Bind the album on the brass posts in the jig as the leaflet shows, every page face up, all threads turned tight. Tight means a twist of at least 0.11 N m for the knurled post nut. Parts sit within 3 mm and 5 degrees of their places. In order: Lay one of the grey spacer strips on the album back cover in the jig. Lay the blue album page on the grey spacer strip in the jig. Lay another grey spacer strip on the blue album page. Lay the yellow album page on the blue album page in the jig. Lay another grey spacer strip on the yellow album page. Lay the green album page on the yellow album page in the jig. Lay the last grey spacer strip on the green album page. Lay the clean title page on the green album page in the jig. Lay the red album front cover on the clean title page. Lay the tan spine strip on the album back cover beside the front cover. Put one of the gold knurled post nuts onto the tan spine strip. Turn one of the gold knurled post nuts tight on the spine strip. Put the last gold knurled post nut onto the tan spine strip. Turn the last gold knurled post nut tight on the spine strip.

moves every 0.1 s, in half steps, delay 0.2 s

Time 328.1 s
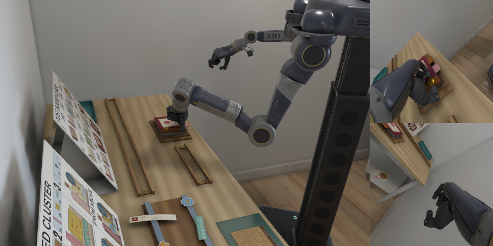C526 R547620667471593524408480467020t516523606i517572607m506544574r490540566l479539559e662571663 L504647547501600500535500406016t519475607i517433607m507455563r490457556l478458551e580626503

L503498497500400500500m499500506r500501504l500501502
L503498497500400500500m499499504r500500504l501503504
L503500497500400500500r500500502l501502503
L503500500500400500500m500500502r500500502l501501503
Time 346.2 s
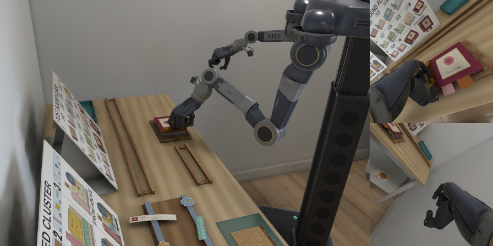C526 R546620667471593524408480467020t516523606i517572607m506544574r490540566l479539559e662571663 L504648547500600500583500556013t517473607i518434608m506457574r490460566l479461559e579625511

Lt500499498i500502498
Lt501492496i502509495m500500498r500500498l500500498
L503500497t502485492i503515491m500500497r500500497
Lt502483492i503516491m500500497l501500497
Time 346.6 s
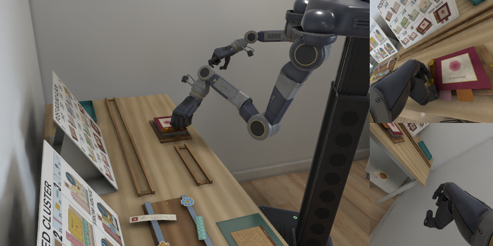C526 R547620667471593524408480467020t516523606i517572607m506544574r490540566l479539559e662571663 L504647547500600500574500567009t517471607i518438608m506457574r490460566l479461559e577624513

L502498499500504500500t502486494i503514493m500500497r500500497
L500498497500538500500t501491496i501510496m500500497r500500497l501499498
L499500498500576500500t502492496m500500497l501499498
L500500497500594500500t502490495i500511494m500500497r500500497l500500498
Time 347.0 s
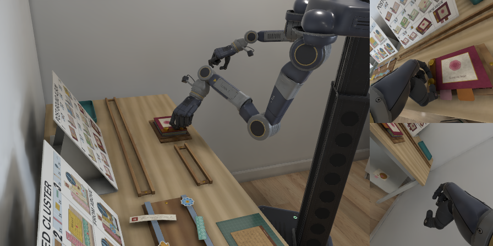C526 R547620667471593524408480467020t516523606i517572607m506544574r490540566l479539559e662571663 L505647547501600500577500564007t517470607i521438608m506457570r490460562l479460556e579625511

L500500497500598500500t501488494i502513493m500500497l500500498
L499500498500598500500t501486493i503515492m500500497r500499497l500500498
L499500498501598502500t501484492i503516491m500500497l500499498
L499500498501598502500t501483490i504518489l500499498
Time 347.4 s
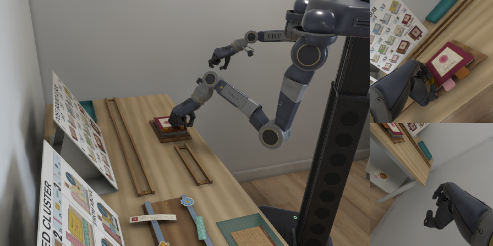C526 R547620667471593524408480467020t516523606i517572607m506544574r490540566l479539559e662571663 L504648547501600499600499508008t518470607i518438608m507457567r490460559l479460554e586627504

L499500498501598502500m500499498r499499499
L499500498502598499500r499499499l500499499
L497502500502598499500m500499499
L497502500500598500500
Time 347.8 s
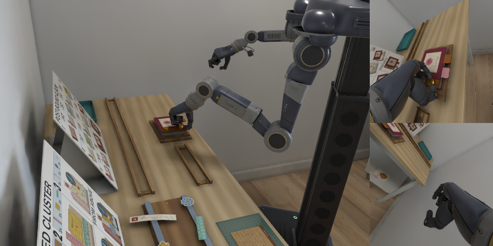C526 R547620667471593524408480467020t516523606i517572607m506544574r490540566l479539559e662571663 L504648547501600499573499432008t518470607i518438608m507456563r490459557l478459552e584627501

L497502500500596500500r500499499
L497502500502582499500
L500502500502566499500
L500502500500558500500
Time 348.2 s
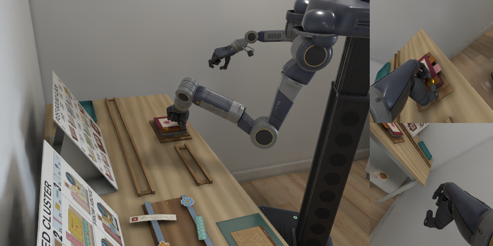C526 R547620667471593524408480467020t516523606i517572607m506544574r490540566l479539559e662571663 L504647548500600499510499400008t519470607i518438608m507455563r490458556l478458551e569622501

L500502500500556500500
L500502500500556500500
L500502500499552498500
L500502500500534497500
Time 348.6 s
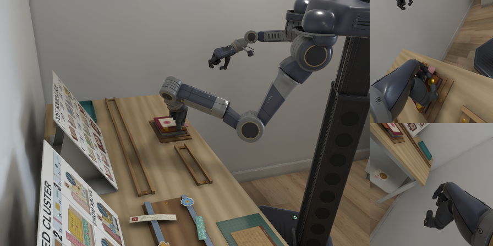C526 R547620667471593524408480467020t516523606i517572607m506544574r490540566l479539559e662571663 L504647548500600500466500406008t520470607i518438608m507455563r490457556l478458551e559617501

hold
L500502500500502500500
hold
hold
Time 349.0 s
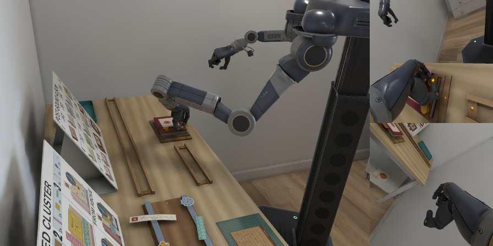C526 R547620667471593524408480467020t516523606i517572607m506544574r490540566l479539559e662571663 L504647548501600500448501415008t521470607i518438608m507455563r490457556l478458551e555614502

L502500499500500500500
Lt498483491
hold
hold
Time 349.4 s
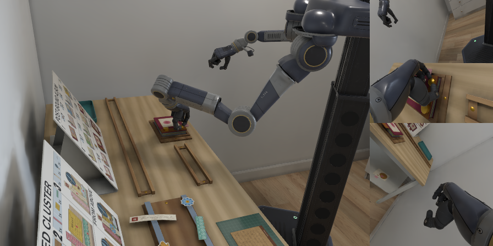C526 R547620667471593524408480467020t516523606i517572607m506544574r490540566l479539559e662571663 L504647548500600501448501415008t521470607i518438608m507455563r490457556l478458551e555614502

L502498499500500500500
hold
hold
hold
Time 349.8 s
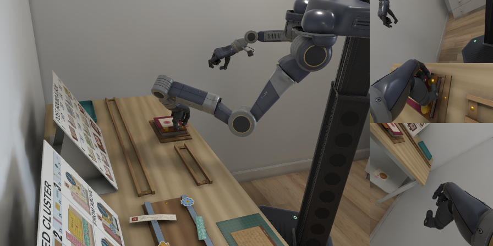C526 R547620667471593524408480467020t516523606i517572607m506544574r490540566l479539559e662571663 L504647548500600501448501415008t520470607i518438608m507455563r490457556l478458551e556615502

L502498499500500500500
Lt498483491
hold
hold
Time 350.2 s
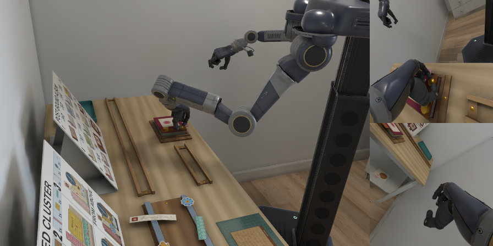C526 R547620667471593524408480467020t516523606i517572607m506544574r490540566l479539559e662571663 L504647548499600501447501415008t520470607i518438608m507455563r490457556l478458551e556615501

L500500500499498498500t498486492i503515491
L498502501497494497500t499494497i501506497
L498504501497488500500t501501500i500499500
L497504500498480501500t501502500i500498500
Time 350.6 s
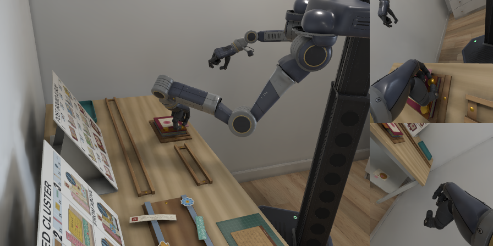C526 R547620667471593524408480467020t516523606i517572607m506544574r490540566l479539559e662571663 L504647548500600500449500414008t518470607i518438608m507455563r490457556l478458551e556614502

L499504498499456498500t500504500i499497500
L500502497499434498500t499505501i499496500
L502500496500424500500t498505500i499494500m500501505r500502503l500500502
L502498496501426502500t499495500i501504500m500501511r500502510l501503508
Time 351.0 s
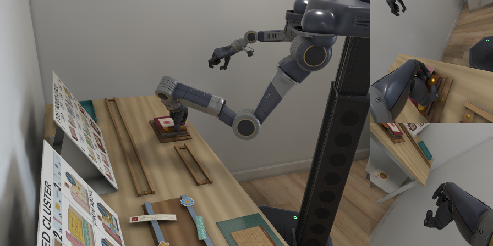C526 R546621667471593524408480467020t516523606i517572607m506544574r490540566l479539559e662571663 L503648548501600499478499402013t519474607i517436608m507455563r490457556l478458551e563619501

L502498496501444502500t499491499i501505499l501503508
L502498496500464500500t500489499
L502500499500482500500t500501499i500503500
Lt501497497i501507497r500500499
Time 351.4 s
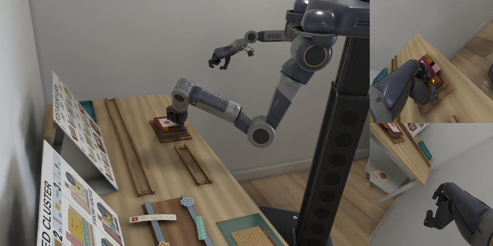C526 R547620667471593524408480467020t516523606i517572607m506544574r490540566l479539559e662571663 L503648548501600499521499402008t517470607i518437608m507457573r490460565l479461559e573624501

Lt501490494i502513494m500500497r500500497l500500498
Lt502483491i503516490l501500497
Li503515491m500500497r500500497
Lt502482491i503517490m500500497r500500497l501499497
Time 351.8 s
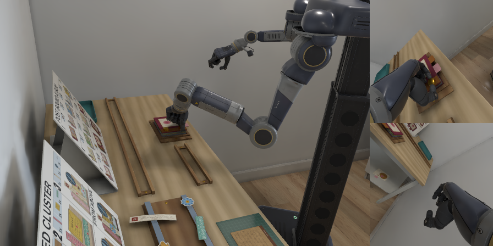C526 R547620667471593524408480467020t516523606i517572607m506544574r490540566l479539559e662571663 L503648548500600500524499403008t518470606i519439608m507456571r490460563l479461558e574624501

Lm500500497
Li500518490m500500497r500500497l500500498
Lm500500497r500499497l500500498
L499500498500504500500
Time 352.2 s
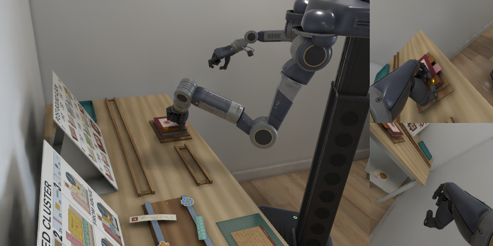C526 R547620667471593524408480467020t516523606i517572607m506544574r490540566l479539559e662571663 L504648548500600500523500403008t517470607i518438608m507456568r490460561l479460555e574624501

L499500498500522500500i504518489m500500497r500499497l500499498
L499500498498542501500
L500500500500554500500
L503500500500556500500m500499498r500499499l500499499
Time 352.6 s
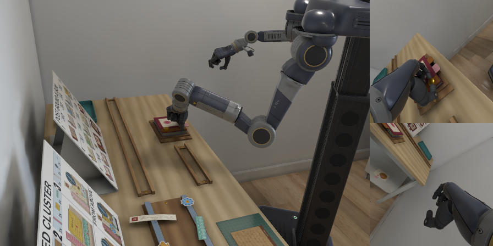C526 R547620667471593524408480467020t516523606i517572607m506544574r490540566l479539559e662571663 L503648548500600499507499400008t519470607i518439608m507456565r490459557l479460552e570623501

L503502500499556498500
L503502500499552498500
L503500497500532500500
hold
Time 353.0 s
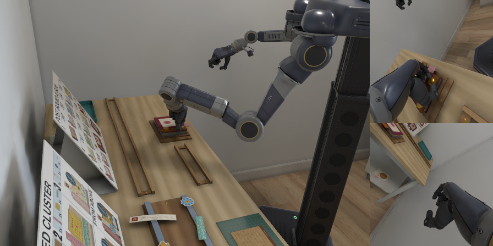C526 R547620667471593524408480467020t516523606i517572607m506544574r490540566l479539559e662571663 L503648548500600499467499406008t520470607i518439608m507455563r490458556l478459551e560617501

hold
hold
L502502499t499491496i502510495
L502502499500496500500t501500500i500501500
L502500499502490499500t500502500i500499500
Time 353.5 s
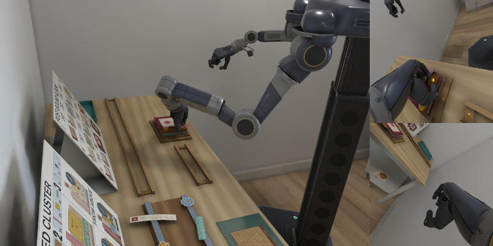C526 R547620667471593524408480467020t516523606i517572607m506544574r490540566l479539559e662571663 L504648548500600499462499407008t520470607i518439608m507455563r490458556l478459551e559617501

L502500496502480499500t500503501i499497500
L502500496501456502500t499504500i499496500
L500500497501434502500t499505500i499494500m500501503r500501502l500501502
L502498496500424500500t498504500m500501506r500501504l500501504
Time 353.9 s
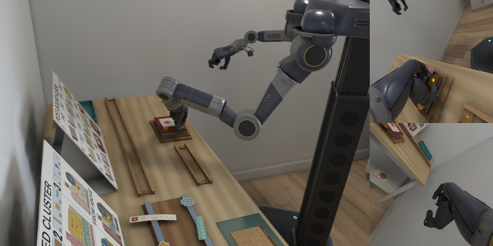C526 R546620667471593524408480467020t516523606i517572607m506544574r490540566l479539559e662571663 L503648548501600500474500403011t520472607i518437608m507455563r490458556l478459551e563619501

L502498496500426500500t498495499i501506499m500501511r500502509l501502508
L502498496501444502500t499488499i501506499
L500498497501464502500
L500498497500482500500t500496500i500501500l500500501
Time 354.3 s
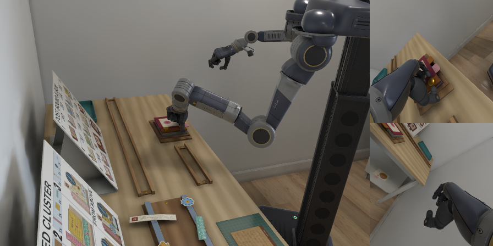C526 R547620667471593524408480467020t516523606i517572607m506544574r490540566l479539559e662571663 L504648548500600500527500404012t518473607i517435608m507457571r490460563l479461557e576625501

Lt500497497i501507497m500500499r500500499l500500499
L500500500t501491494i502514493m500500497r500500497l500500497
Lt502485491i504518490
Li503516491m500500497r500500497l501500497
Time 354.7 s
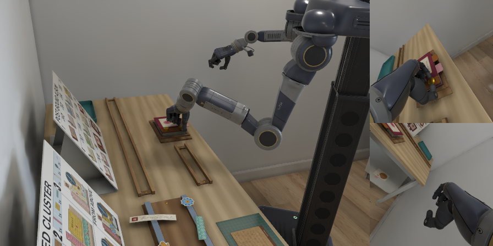C526 R547620667471593524408480467020t516523606i517572607m506544574r490540566l479539559e662571663 L504648547500600500539500408008t517470607i518438608m507457573r490460565l479461559e578625501

Lt503482491i504518490m500500497r500500497l501499498
Lm500500497l501499498
Lm500500497r500500497l500500498
Lm500500497l500500498
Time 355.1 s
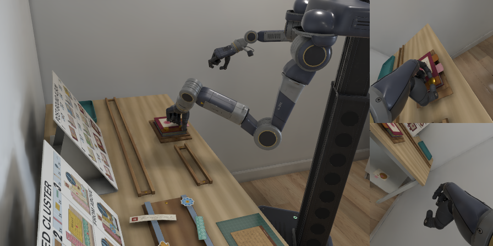C526 R547620667471593524408480467020t516523606i517572607m506544574r490540566l479539559e662571663 L503648547500600500539500408007t518470607i522439608m507457570r491460562l479461556e578625501

L500500497500504500500m500500497r500499497l500500498
L500500497500522500500
L502500499500542500500m500500497l500499498
L500500500500554500500
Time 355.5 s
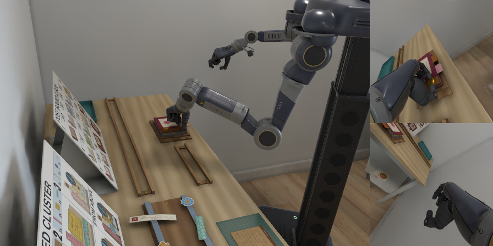C526 R547620667471593524408480467020t516523606i517572607m506544574r490540566l479539559e662571663 L504648548500600500535500406007t517470607i518438608m507457566r491460558l479460553e576625501

L503500500500556500500m500499498r499499499
L503502500500556500500
L503502500500552500500
L503500497500532500500t498482491m500499500r500499499l500499499
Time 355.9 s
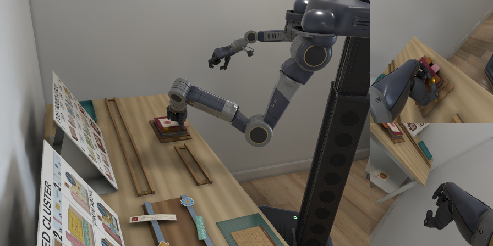C526 R546620667471593524408480467020t516523606i517572607m506544574r490540566l479539559e662571663 L503648548500600500496500400008t521470607i518439608m507456563r490459557l479459552e566621501

L503500497
hold
hold
Lt500494498i501505498m500500501r500500501l500500501
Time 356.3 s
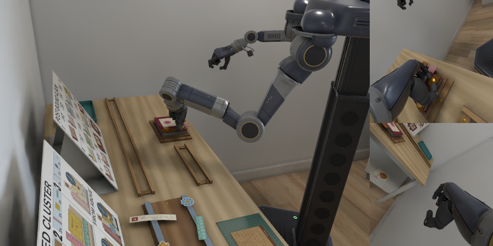C526 R547620667471593524408480467020t516523606i517572607m506544574r490540566l479539559e662571663 L503647548500600500477500403008t521470607i518439608m507455563r490458556l478458551e563619501

Lt501502500i500496500m500500502r500501502l500501502
Lt501503500i499495500m500501503r500501503
Ll501501502
L502500499i500498500m500500502r500500502l501500502
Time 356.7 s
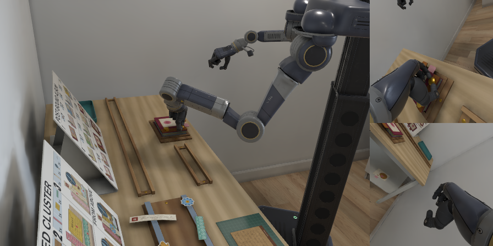C526 R547620667471593524408480467020t516523606i517572607m506544574r490540566l479539559e662571663 L504648548500600500477500403011t521471607i518436608m507455565r490459558l478459552e563619501

Lm500500502r500500502
Lt500499500i500501500m500500502
Lt500496499i501505499m500500502l500500501
Lt499490497i501511497r500500501
Lt499487496i502514495
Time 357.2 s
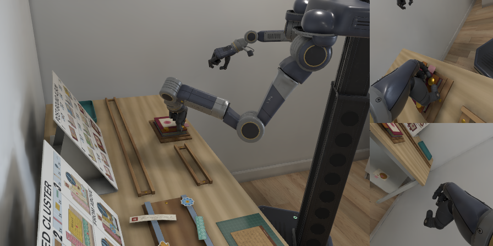C526 R547620667471593524408480467020t516523606i517572607m506544574r490540566l479539559e662571663 L504648548500600500477500403013t522472607i517434608m507456567r490459560l479459554e563619501

Lt497488496m500500501
Li503513494r500500501
Lt496488495l500500501
Lt496488494
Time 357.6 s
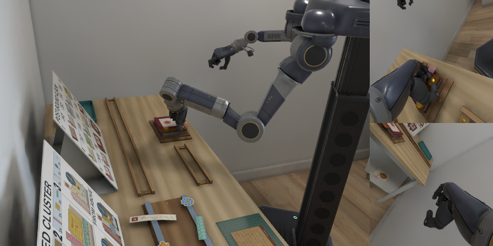C526 R547620667471593524408480467020t516523606i517572607m506544574r490540566l479539559e662571663 L504648548500600500477500403009t521470607i517437609m507456569r490459561l478459555e563619501

Lt496487494i504514493
Lt496487494
hold
Lt497486494
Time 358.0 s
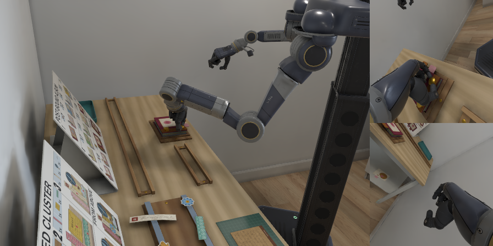C526 R546620667471593524408480467020t516523606i517572607m506544574r490540566l479539559e662571663 L503647548500600500478500403009t518469607i522436610m507456569r490459562l478459556e563619501

Li498514493
Lt501490496i498512494
Lt499496498i501506497
Lt497502499i503500498
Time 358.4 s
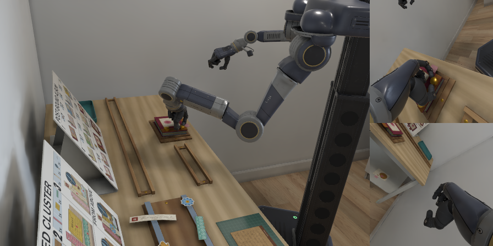C526 R546621667471593524408480467020t516523606i517572607m506544574r490540566l479539559e662571663 L502647549499600500478500402006t513468607i525437610m507456569r490459562l478459556e562619501

Lt497503499i503498498
Lt502505500i499496499
Lt507503500i494496500
Lt510502500i491497500
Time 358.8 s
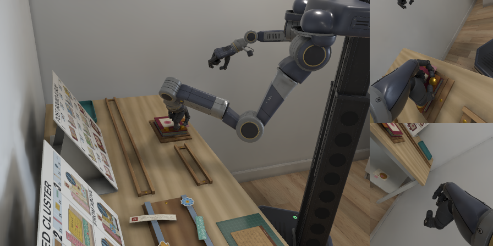C526 R547620667471593524408480467020t516523606i517572607m506544574r490540566l479539559e662571663 L504648548500600500477500403008t510469606i528437608m507456569r490459562l478459556e563619501

Lt501500500i499500500
Lt498500500i501500500m500500501r500500501l500501501
Lt499501500i498499500m500501504r500500502l500500502
Lt502502500i495498500m500501505
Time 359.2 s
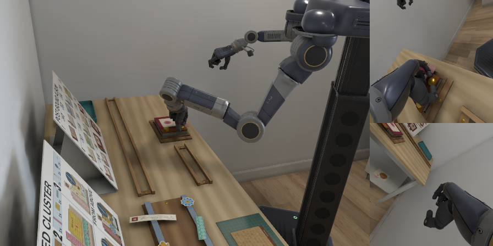C526 R546620667471593524408480467020t516523606i517572607m506544574r490540566l479539559e662571663 L504648548500600500477500403012t517472607i522434608m507456569r490459562l478459556e563619501

Lt503501500i496499500r500500502l500500502
Lt501500500i498500500r500500502
Li498501500
Lr500501502l501501501
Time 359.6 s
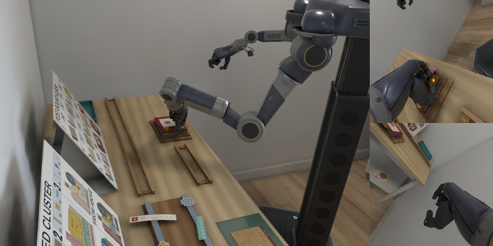C526 R547620667471593524408480467020t516523606i517572607m506544574r490540566l479539559e662571663 L504648548500600500477500403014t518473607i519433608m507457574r490459564l478460558e563619501

Lr500501501
hold
hold
Lt500501500i500499500
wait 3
L500480497
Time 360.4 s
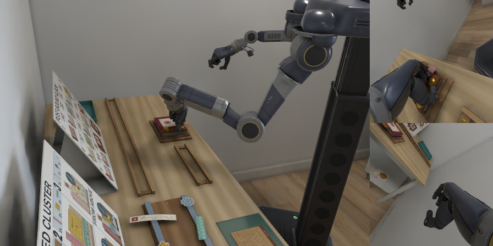C526 R547620667471593524408480467020t516523606i517572607m506544574r490540566l479539559e662571663 L504648548500600500477500403014t517474606i517433608m507457574r490460566l479461559e563619501

L500460494501500502500
L504452480504494507500
L507456462508488515500
L511466445510482521500
